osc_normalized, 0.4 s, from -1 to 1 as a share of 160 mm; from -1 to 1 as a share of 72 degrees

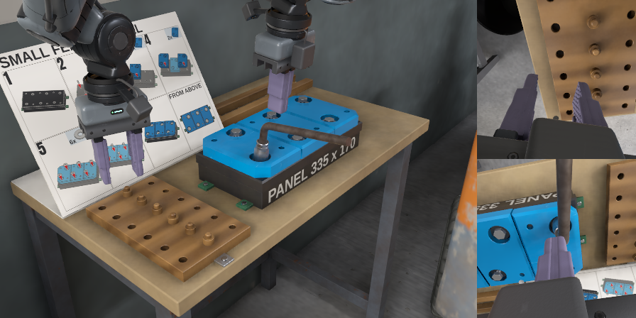R 92 73 176, 11 0 -99, -2 100 0, 0. L 205 316 112, 0 0 -100, -34 -94 0, 40. Base. Camera -400 700 511, 60 -64 -48, -74 -68 -1

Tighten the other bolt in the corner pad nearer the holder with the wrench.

[0.071, 0.018, 0.002, 0.000, -0.042, 0.027, 0.15, 0.000, 0.000, 0.000, 0.000, 0.000, 0.000, 0.15, 0.000, 0.000, 0.000]
